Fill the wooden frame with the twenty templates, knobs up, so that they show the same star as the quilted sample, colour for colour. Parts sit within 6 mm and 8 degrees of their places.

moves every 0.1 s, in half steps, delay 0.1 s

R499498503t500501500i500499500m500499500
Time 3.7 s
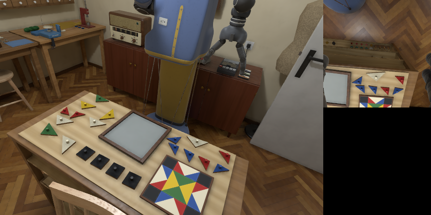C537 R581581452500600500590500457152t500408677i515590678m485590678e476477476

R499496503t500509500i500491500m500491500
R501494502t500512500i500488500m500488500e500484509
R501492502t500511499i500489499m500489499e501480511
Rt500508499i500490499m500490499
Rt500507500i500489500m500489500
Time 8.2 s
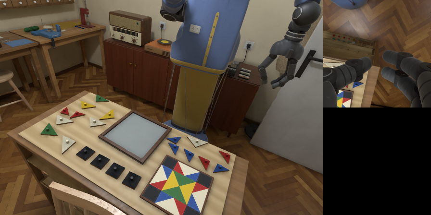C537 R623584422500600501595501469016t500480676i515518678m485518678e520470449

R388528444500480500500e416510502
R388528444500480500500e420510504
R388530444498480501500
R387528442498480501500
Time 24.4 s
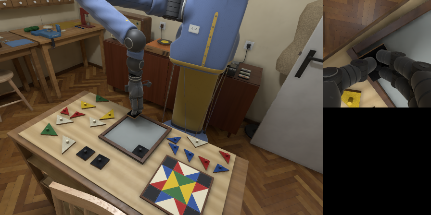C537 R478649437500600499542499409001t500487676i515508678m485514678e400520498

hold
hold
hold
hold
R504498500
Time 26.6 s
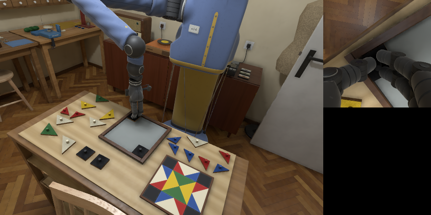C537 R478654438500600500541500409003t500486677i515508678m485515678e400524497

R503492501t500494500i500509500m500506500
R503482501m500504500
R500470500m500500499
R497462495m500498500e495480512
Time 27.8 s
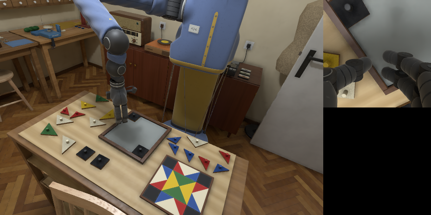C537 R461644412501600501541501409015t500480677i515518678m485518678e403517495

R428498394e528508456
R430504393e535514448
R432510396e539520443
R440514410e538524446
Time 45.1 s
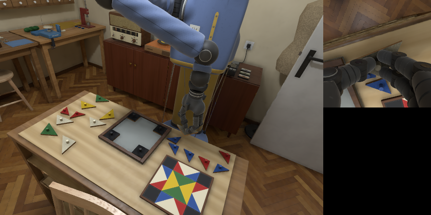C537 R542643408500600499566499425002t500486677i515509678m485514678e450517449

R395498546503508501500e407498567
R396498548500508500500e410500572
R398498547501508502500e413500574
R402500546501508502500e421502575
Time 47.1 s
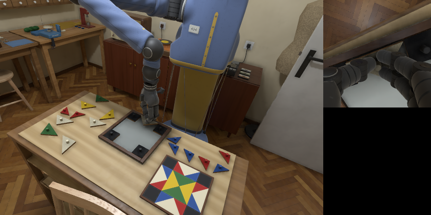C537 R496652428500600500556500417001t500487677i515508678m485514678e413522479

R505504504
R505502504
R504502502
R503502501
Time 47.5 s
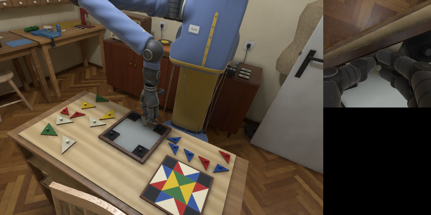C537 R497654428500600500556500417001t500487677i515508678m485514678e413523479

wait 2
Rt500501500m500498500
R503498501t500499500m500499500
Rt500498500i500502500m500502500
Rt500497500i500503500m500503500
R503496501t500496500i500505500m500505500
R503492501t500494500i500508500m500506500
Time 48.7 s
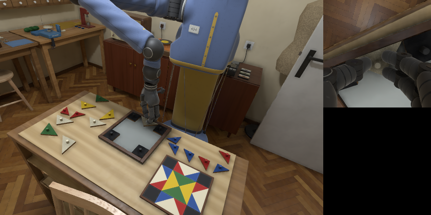C537 R497651428500600500556500417016t500480677i515517678m485520679e413521480

R455466498i500501500e473482538
R429476497e462490554
R403488495e452498569
R384494494e450506574
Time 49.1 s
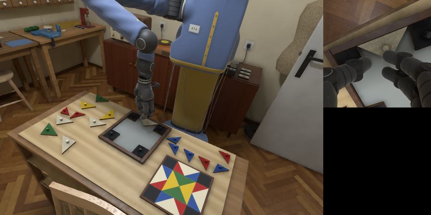C537 R487644428500600500556500417016t500480677i515518678m485519678e408516487

R374496493e453504575
R370496493e456504576
R367498493e462506570
R367498493e466506565
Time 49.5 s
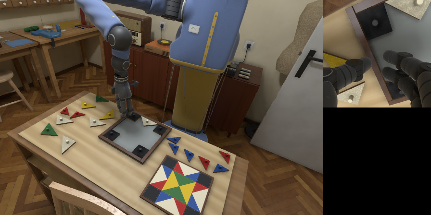C537 R461644426501600500557500418016t500480677i515518678m485519678e398516503

R367498493e473506557
R367496493e478506550
R367496493e481506543
R368498494e484506537
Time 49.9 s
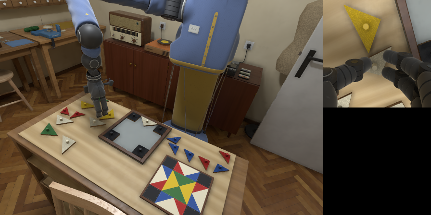C537 R432644424501600500557500418016t500480677i515518678m485519678e392517516

R370504493e489510525
R374510493e494512513
R390514493
R412516495
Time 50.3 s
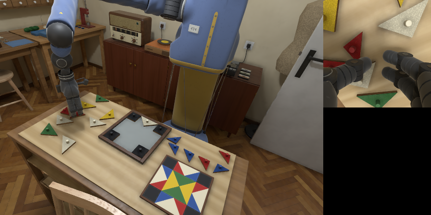C537 R404645422501600500557500418016t500480677i515518678m485519678e389518522

R441514497
R464510497
R486504499
hold
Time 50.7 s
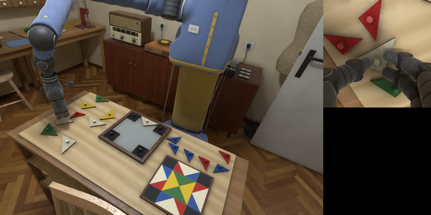C537 R389649421501600500557500418016t500480677i515518678m485519678e389521522

hold
hold
hold
hold
R504496500
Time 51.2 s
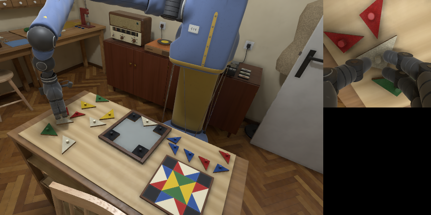C537 R388649421500600500556500417016t500480677i515518678m485519678e389521522

hold
hold
hold
R505510502
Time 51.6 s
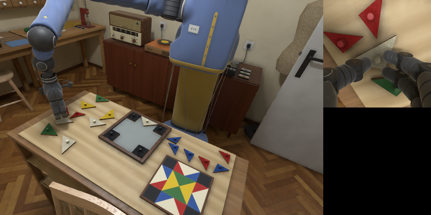C537 R389649420500600500556500417016t500480677i515518678m485519678e389521522

R505522502
R505524502e502514487
R503516501t500505500i500496500m500495500e501512490
R503512501i500495500m500494500e502508492
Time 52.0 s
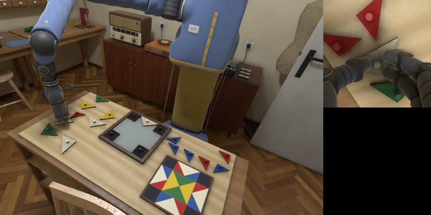C537 R389654420500600500557500417016t500480677i515518678m485519678e389523521

R504508502t500506500i500495500m500494500e502508495
R504502502t500505500i500495500m500494500
Rt500506500i500495500m500494500
Rt500500499i500495500m500499500
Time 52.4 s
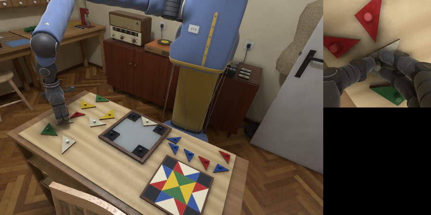C537 R389656420500600500557500417004t500486677i515512678m485513679e389524520

Rt500503499i500499500m500497499
Rt500504498i500499499m500495498
Rm500496498
R501496502
R501486502
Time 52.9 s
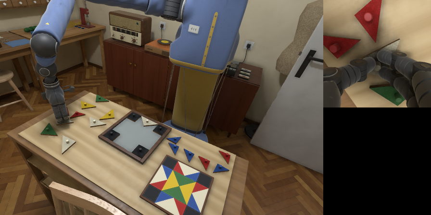C537 R389656420500600500557500418002t500486677i515509677m485513679e389524520

R504470502
R513458502500496500500
R525452500500488500500
R547456498500474500500
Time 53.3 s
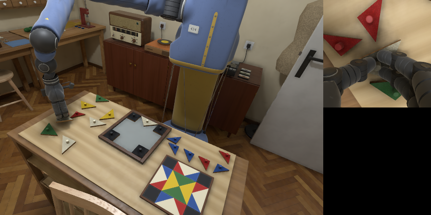C537 R390650421500600500558500419002t500486677i515509677m485513679e389522522

R571464499500460500500
R596472499500448500500e511476480
R614480498502438499500e515474471
R625488498502430499500e519478461
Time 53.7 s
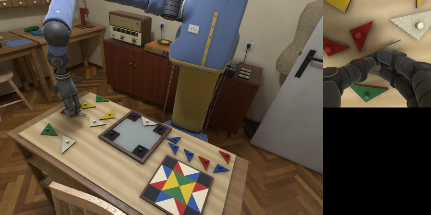C537 R407643420500600499581500441002t500486677i515509677m485513679e390516521

R629496500500428500500e522482458
R631498499500426500500e523484455
R632496498502426499500e526484448
R628498499502428499500e530484444
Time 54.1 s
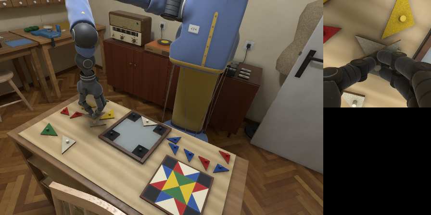C537 R433643420499600500600501491002t500487677i515509677m485513679e395511513

R624500499501432497500e534486442
R610504500501440497500
R590508500500450500500
R563516501500464500500
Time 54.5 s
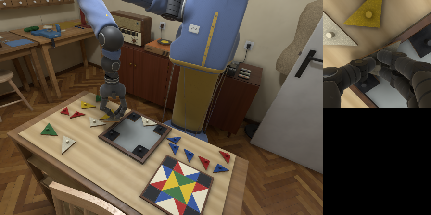C537 R458644420500600500593500537002t500487677i515509677m485513679e402507500

R539520501499478498500
R519524501
R505524502
R503514501500500500500
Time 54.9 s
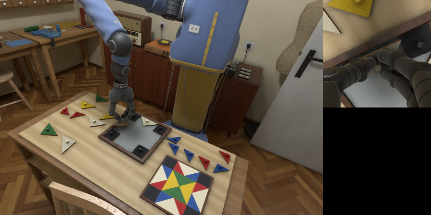C537 R465649420500600500587500550002t500487677i515509677m485513679e405509494

hold
hold
hold
R501498502
hold
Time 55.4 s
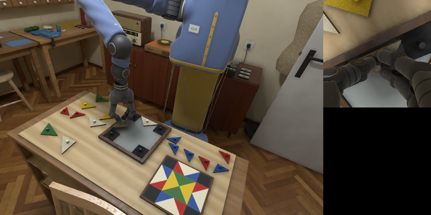C537 R465650420500600500587500550002t500487677i515509677m485513679e405510494

R499498503
R499498503
R501498502
hold
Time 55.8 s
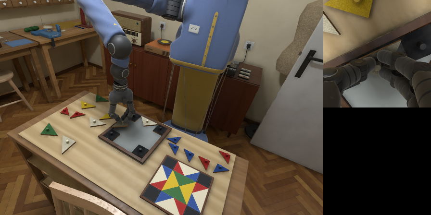C537 R464651420500600500587500550002t500487677i515509677m485513679e405511494

hold
R503498501500498500500e504500495
R503502498
R503506498
R503508501
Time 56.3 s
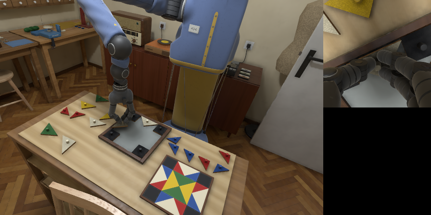C537 R464651420500600500586500551002t500487677i515509677m485513679e405510493

R501506502
R501504502
R501502502
R501502502
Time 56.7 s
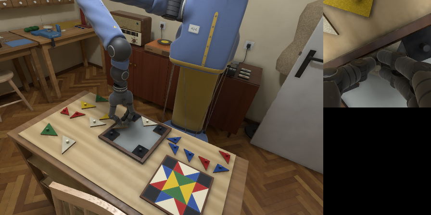C537 R464653420500600500586500551002t500487677i515509677m485513679e405511493

R501502502
R501502502
hold
hold
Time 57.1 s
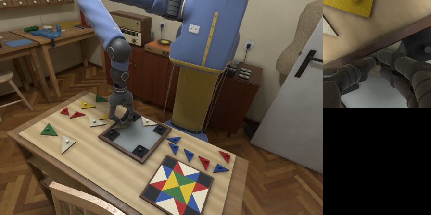C537 R464654420500600500586500551002t500487677i515509677m485513679e405512493

Rt500502499m500498499
Rt500499500m500499500
R503498501t500498500i500502500m500502500
R503496501t500497500i500503500m500503500
Rt500496500i500505500m500505500
R501492502t500494500i500507500m500506500
R501480502t500496500m500503500
R503470501i500505501
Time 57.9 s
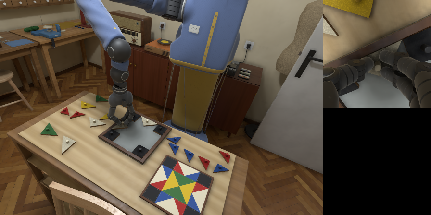C537 R464654420500600500586500551011t500482677i515514677m485518679e405512493

R498462497500496500500
R488460491500492500500e502478508
R469466481500486500500e497490511
R451476470500478500500e486518515
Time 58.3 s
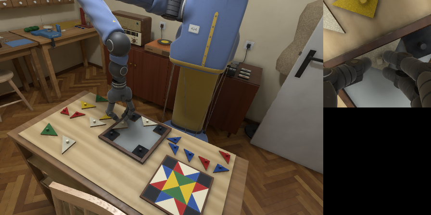C537 R463647419500600500585500553016t500480677i515518678m485519679e405508495

R431488459500470500500e487524510
R419496450500464500500
R411498445501462502500
R410496443499460503500e498528492
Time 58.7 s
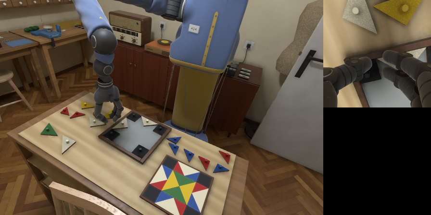C537 R449644411501600500572499569016t500480677i515518678m485519679e403510497

R409496441498458501500
R406498443498458501500
R407502442499458503500e509532474
R414508445499460503500
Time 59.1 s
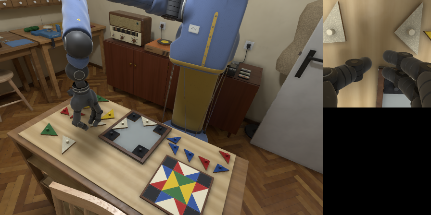C537 R429644398501600501548499588016t500480677i515518678m485519679e404513495

R423518454498466501500
R438516459497472502500
R459514473498480504500
R475510484499488503500e508528482
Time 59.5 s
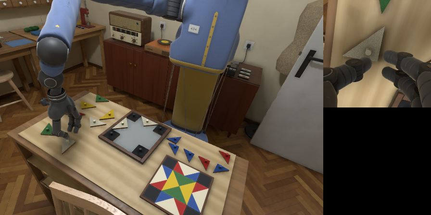C537 R412648387501600501524499597016t500480677i515518678m485519679e407518489

R490506494499494503500
hold
R504496500498500501500
hold
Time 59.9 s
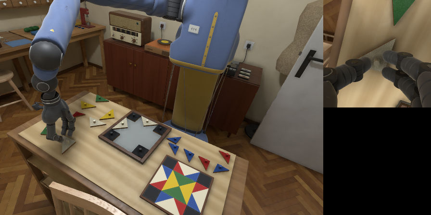C537 R408650385500600500519500598016t500480677i515518678m485519679e407521487

hold
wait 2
R505496502
hold
hold
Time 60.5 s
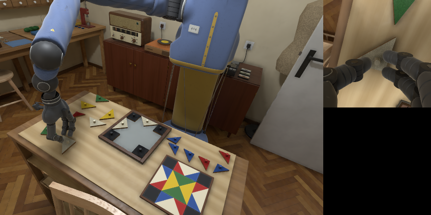C537 R408650385500600500519500598016t500480677i515518678m485519679e407521487

hold
R503510501
R503522501
R504524502
R503518501t500505500i500496500m500495500
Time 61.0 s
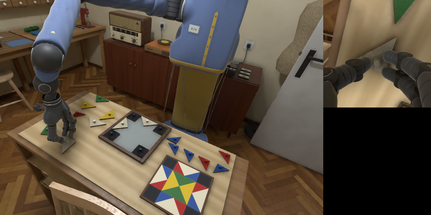C537 R409652385500600500519500598016t500480677i515518678m485519679e407522487

R503510501i500495500m500494500
R503506501t500505500i500495500m500494500
Rt500505500i500495500m500494500
Rt500505500i500495500m500494500
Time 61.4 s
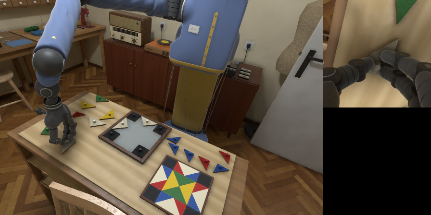C537 R409656385500600500519500598007t500484677i515514678m485514679e407524486

Rt500500499i500494500m500499499
Rt500502499i500499500m500497499
Rt500504498i500499499m500496498
hold
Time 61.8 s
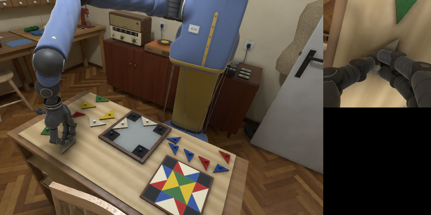C537 R409656385500600500519500598002t500486677i515509678m485513679e407524486

hold
R504484502
R505470502
R512458500500496500500
R524454502500492500500
